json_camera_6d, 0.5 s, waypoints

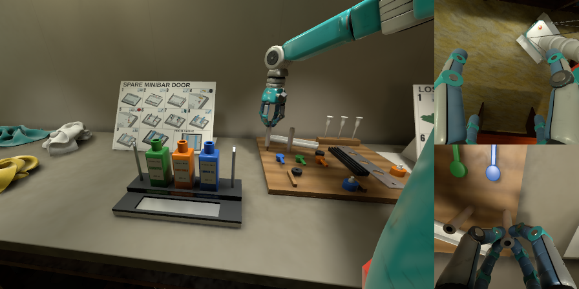R 195 -78 627, -1 92 40, -69 -30 66, 12, tips 0 -11 123, 13 0 123, 0 14 122, -12 0 123. L -403 -64 -156, 0 92 39, 70 -28 66, 126, tips 0 73 123, 73 0 123, 0 -73 123, -73 0 123. Base. Head -46 23. Camera 1104, 0 -92 -39
{"right": {"position": [0.195, -0.078, 0.627], "rotation": [-0.725, 0.267, -0.634, -0.688, -0.297, 0.662], "gripper": 0.012, "thumb": [0.000, -0.011, 0.123], "index": [0.013, 0.000, 0.123], "middle": [0.000, 0.014, 0.122], "ring": [-0.012, 0.000, 0.123]}, "left": {"position": [-0.403, -0.064, -0.156], "rotation": [-0.714, -0.273, 0.644, 0.700, -0.281, 0.657], "gripper": 0.126, "thumb": [0.000, 0.073, 0.123], "index": [0.073, 0.000, 0.123], "middle": [0.000, -0.073, 0.123], "ring": [-0.073, 0.000, 0.123]}, "base": [0.000, 0.000, 0.000], "head": [-0.797, 0.404]}

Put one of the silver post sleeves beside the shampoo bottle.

{"right": {"position": [0.094, -0.092, 0.564], "rotation": [-0.740, 0.266, -0.617, -0.672, -0.298, 0.678], "gripper": 0.000, "thumb": [0.000, -0.001, 0.116], "index": [-0.003, 0.000, 0.114], "middle": [0.000, -0.002, 0.114], "ring": [0.005, 0.000, 0.113]}, "left": {"position": [-0.403, -0.064, -0.156], "rotation": [-0.714, -0.273, 0.644, 0.700, -0.282, 0.656], "gripper": 0.126, "thumb": [0.000, 0.073, 0.123], "index": [0.073, 0.000, 0.123], "middle": [0.000, -0.073, 0.123], "ring": [-0.073, 0.000, 0.123]}, "base": [0.000, 0.000, 0.000], "head": [-0.794, 0.403]}
